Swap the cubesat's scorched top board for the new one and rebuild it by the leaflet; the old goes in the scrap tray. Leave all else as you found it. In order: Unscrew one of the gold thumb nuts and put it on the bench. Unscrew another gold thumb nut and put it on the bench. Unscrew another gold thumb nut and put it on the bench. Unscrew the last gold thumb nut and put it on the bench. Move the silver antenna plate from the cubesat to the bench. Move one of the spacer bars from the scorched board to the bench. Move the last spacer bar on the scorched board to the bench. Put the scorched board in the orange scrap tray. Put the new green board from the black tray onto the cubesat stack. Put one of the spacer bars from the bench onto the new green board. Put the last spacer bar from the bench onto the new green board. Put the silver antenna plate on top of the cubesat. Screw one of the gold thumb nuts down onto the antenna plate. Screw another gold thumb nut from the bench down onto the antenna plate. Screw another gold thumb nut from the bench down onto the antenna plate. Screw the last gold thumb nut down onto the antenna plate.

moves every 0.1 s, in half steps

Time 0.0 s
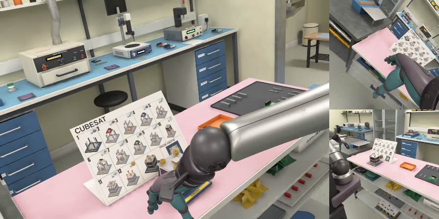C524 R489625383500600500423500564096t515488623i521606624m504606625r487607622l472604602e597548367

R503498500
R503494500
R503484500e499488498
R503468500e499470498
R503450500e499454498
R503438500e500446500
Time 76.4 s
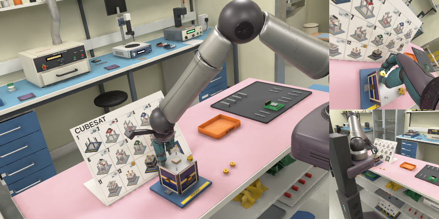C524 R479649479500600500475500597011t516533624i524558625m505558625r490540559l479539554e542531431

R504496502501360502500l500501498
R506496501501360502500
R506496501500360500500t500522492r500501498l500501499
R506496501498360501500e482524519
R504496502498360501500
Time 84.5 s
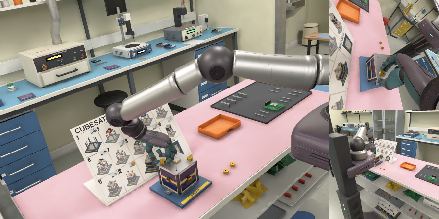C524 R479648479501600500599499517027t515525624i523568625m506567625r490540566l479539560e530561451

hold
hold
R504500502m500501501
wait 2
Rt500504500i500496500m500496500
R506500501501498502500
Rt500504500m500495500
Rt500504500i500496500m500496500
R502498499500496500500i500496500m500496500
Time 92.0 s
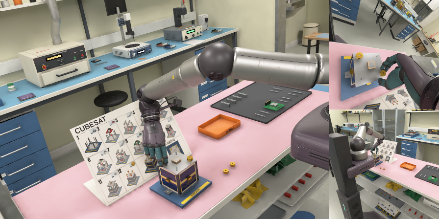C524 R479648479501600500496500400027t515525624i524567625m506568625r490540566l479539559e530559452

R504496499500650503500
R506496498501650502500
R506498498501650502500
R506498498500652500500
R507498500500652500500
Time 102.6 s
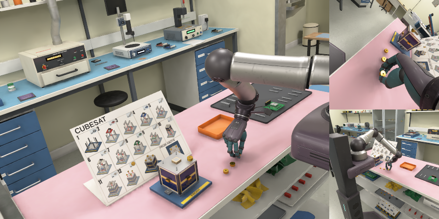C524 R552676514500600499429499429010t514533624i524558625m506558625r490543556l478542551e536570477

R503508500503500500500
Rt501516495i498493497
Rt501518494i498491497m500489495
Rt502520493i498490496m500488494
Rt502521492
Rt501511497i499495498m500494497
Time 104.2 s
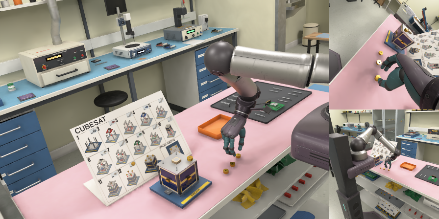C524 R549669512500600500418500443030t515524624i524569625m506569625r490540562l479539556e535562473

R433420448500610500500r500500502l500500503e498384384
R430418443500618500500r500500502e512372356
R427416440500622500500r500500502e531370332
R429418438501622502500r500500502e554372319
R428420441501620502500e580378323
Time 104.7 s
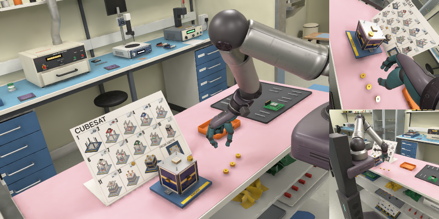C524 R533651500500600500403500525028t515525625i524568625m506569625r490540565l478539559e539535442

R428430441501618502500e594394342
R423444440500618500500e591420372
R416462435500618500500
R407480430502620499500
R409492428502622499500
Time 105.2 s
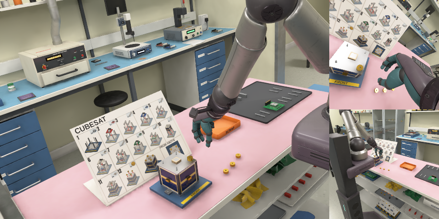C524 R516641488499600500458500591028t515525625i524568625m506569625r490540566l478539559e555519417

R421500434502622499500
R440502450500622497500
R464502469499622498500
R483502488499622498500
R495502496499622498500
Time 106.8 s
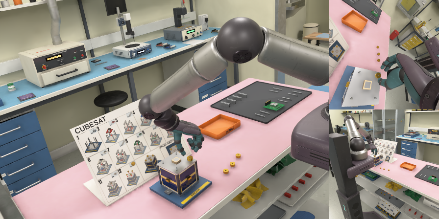C524 R503641478500600501590500543028t515525625i524568625m506569625r490540566l478539559e539539421

R501524502500546500500
R504530502500542500500
R503528500498526501500
R503524498498512501500
R503520500
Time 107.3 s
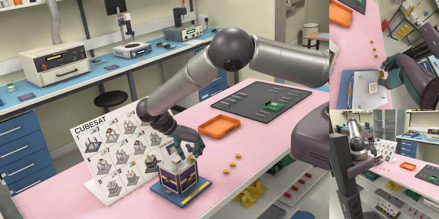C524 R503647478500600500598500520028t515525625i524568625m506569625r490540566l478539559e535545426

hold
hold
hold
Rt500504500i500498501m500497501
Rt500506500i500497501m500496501
R503498498500498500500i500496500m500495500
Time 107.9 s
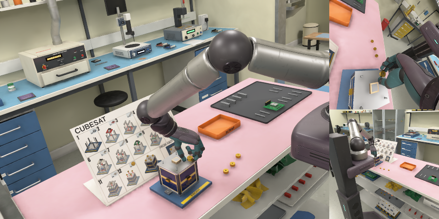C524 R503649479500600500598500520022t515529625i524566626m506566626r490540566l478539559e535546427

Rt500505500i500494500m500494500
R504500499500496500500t500505500i500494500m500494500
R503500500500492500500t499500500i500495500m500494500
R503500500500484500500i500494499m500499499
R503500500500472500500t500507498i499497499m500497498
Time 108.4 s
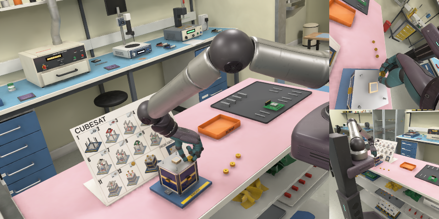C524 R503648478500600500597500526015t515530625i524559626m506561626r490540566l478539559e535546426

R502500499500448500500t501517495i498494498m500493497r500500498l501500498
R503500498500426500500t502525491i498491497m499488495r500500497
R504498499500398500500t502525490i498489496m499487494l501500497
R504498499501378502500r500500497
R506498501503364500500t500524491r500500497l501500498
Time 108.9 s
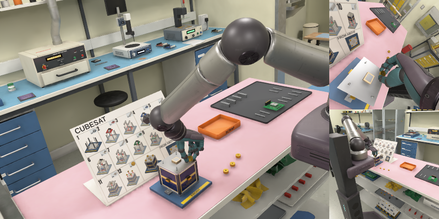C524 R503649478500600500560501580010t517534624i524559625m505559625r490540562l479539556e541539416

R506498501503360500500m501489495l500500498
R506498501502360499500t499524491r500500497l500500498
R506498501500360500500
R504498502500358500500m499490495r500501497l500501498
R504498502501358502500
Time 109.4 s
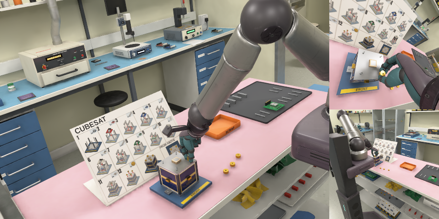C524 R503649478501600500460500591010t517533625i524559625m506559625r490541558l479540553e550528411

R506498501501360502500e490492537
R505498504501360502500t498524490m500490496r500501498l500501498e476502558
R505498504498360501500e467510580
R505498504498360501500
R504498505498360501500r499501499e460526600
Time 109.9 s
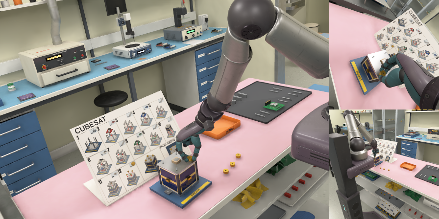C524 R504649478500600501401500511010t516534624i524559625m505560626r490542556l478541551e546528423

R504498505498360501500
R504498505497360500500
R502498506497360500500e464552575
R501498504497360500500
R501498504500360500500
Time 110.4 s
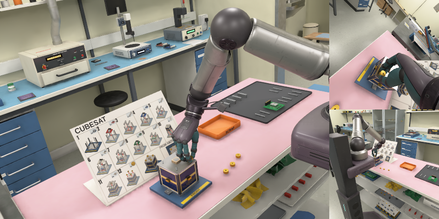C524 R504648478500600500441500419010t516534624i524559625m505560626r490542556l478541551e538536441

R501498504500358500500
R501498504500358500500
R500498503499360498500
R501498502499360498500e478558484
R500498500500360500500t499523491m500488494r500501500
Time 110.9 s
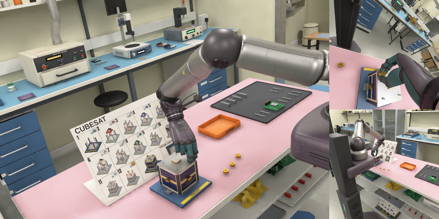C524 R503648479500600500541500409010t515534624i524559625m505560626r490542556l478541551e533548444

R500500500500360500500
R502498499500360500500
R502498499502360499500
R502500499502360499500e509520388
R503500498500358500500e518538351
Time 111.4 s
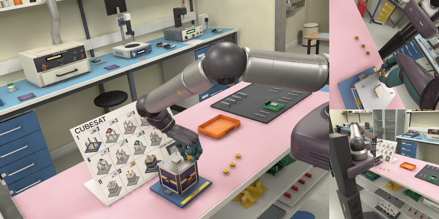C524 R503649479500600500599500490010t515533624i524558625m505559625r490543556l478541551e532554429

R503500498500358500500e533552328
R503498498501366502500e546556331
R503498498503406500500
R504498499503450500500e523526438
hold
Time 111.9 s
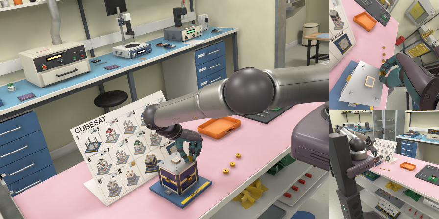C524 R503648478501600500581499559010t515533624i524559625m505559625r490543556l478541551e538562401

hold
hold
hold
R504498499500504503500t499512496i499495498m500495498
R504498499500506503500t499500500i500499500m500499500
R504498499500510503500t500498500i500502500m500502500
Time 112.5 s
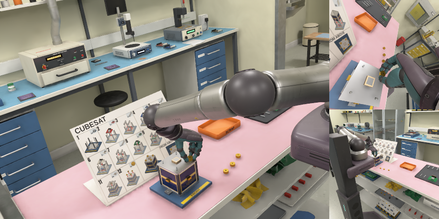C524 R503648478501600500581499559012t515532624i524559625m505560625r490543556l478541551e539563401

R503500500501518502500t500496500i500504500m500504500
R503500500501532502500t500494500i500509500m500508500r500499502l500499501
R501500502501550502500t500494500i499509500r500500504l501497503
R502500503498584501500t500496500i499506500m501504500r500499503l501498505
R502500503498614501500t500499500i500501500r500498506
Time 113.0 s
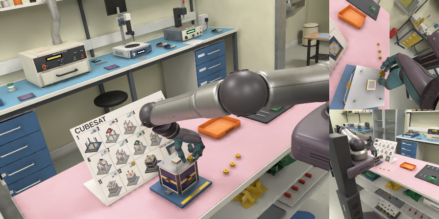C524 R503648478500600501592499540027t515526625i524568625m506567626r490542559l478539553e535564407

R502498503498636501500i500499500r500498505
R502498503500646500500r500500503l500501503
R502498503498648501500r500500502l500500503e481480612
R504498502498648501500r500500502l500500502e491462602
R503498500498648501500l500500502
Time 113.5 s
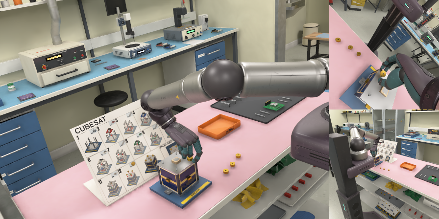C524 R503649479500600501577500436027t515525624i524568625m506567625r490541565l478539558e529562430

R504498499498650501500
R504498499498650501500r500500501l501500501
R503498500498650501500
R500498503500650503500m499495498e518442491
R498498504501650502500m498491497
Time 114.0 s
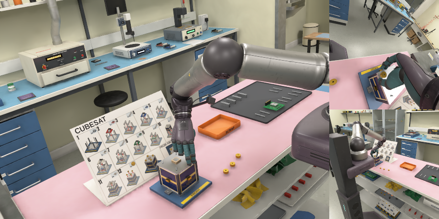C524 R505649478502600499479500402033t515525625i524568625m510578628r490541566l479539560e532551436

R495498506502650503500m496486496e524444452
R490496510505652504500m494484496e530444437
R485498516505654504500m492483495e536448421
R485502524507656502500m491484496e543454408
R491508532507658500500m491486497e547462400
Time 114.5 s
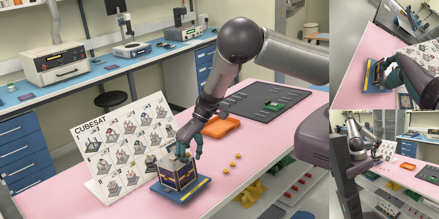C524 R504647474500600498404499471024t515525625i524565625m510564622r490541566l479539560e539539423

R499510528505658496500m495495500e553466398
R508500504502650499500m499502501e560456410
R512498496503644500500m499505502e555448446
R510498497503640500500m499506502
R507498500502638499500m500504502
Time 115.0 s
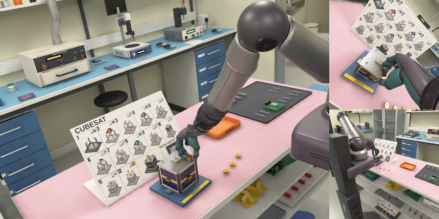C524 R503649479499600499430500572026t515526625i524568625m504565624r490541566l479539560e549530410

R504496499502638499500m501503501e506466551
R504496499500642497500m502502501
R505498496500646497500m502501500
R506500495499648496500
R507500492498650497500
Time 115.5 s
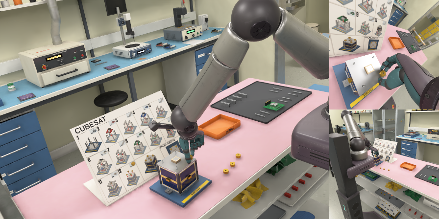C524 R503648479498600501528500596027t515525625i524568625m506568625r490541566l479539560e546529419

R506500495498650497500
R505500496498648497500
R506498498496648498500
R506498498496618498500
R506498498499570498500
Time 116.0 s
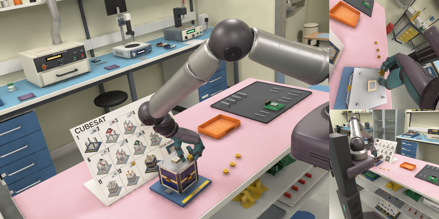C524 R503649479499600501597500522027t515526625i524568625m506568625r490541566l479539560e536542433

R505498496499528498500
hold
hold
R503498500
hold
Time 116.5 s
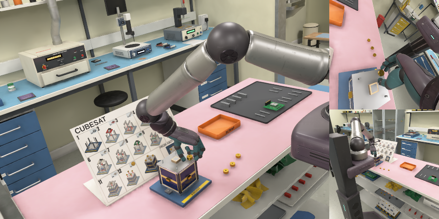C524 R503649478500600500599500510027t515526625i524568625m506568625r490541566l479539560e535543435

Rt500502500i500499500m500499500
Rt500506500i500495500m500495500
hold
R503498500500498500500t500505500i500495500m500495500
Rt500505500i500495500m500495500
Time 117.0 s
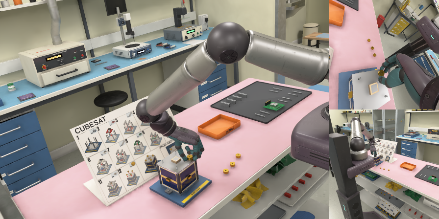C524 R503648479500600500599500511017t515531625i524564626m506562625r490541566l479539560e535543435

R503498500500496500500t500500499i500499500m500495500
R502498499500496500500m500495500
R503498498500488500500m500495500
R503498498500478500500i500500499m500495499
R503498498498458501500t500499500i500498499m500499499
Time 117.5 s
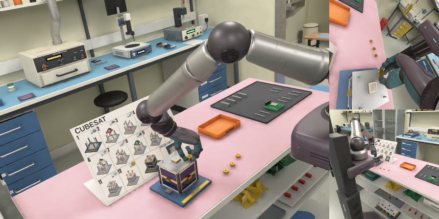C524 R503648478501600500598499520014t515531624i524564626m506556626r490541566l479539560e535543434

R504498499500436500500t501508498i499493498m500496497r500500499l500500499
R503498500500408500500t502517495i498489497m499493496r500500497l500500497
R503498500501382502500t503523492i498486496m499490495e538448444
R502498499501366502500t502519493r500500497
R502496499501358502500t503518493i498485495m500494497r500500497l501501498
